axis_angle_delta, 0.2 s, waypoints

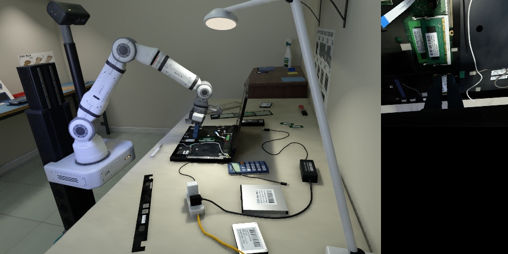R 512 223 45, -26 -4 -97, 18 -98 0, 7. Base. Camera 962 -798 505, -39 85 -35, 92 39 -9

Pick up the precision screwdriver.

position: -0.4 -0.1 -0.3; gripper: 0.9
base: 0.0 0.0 0.0
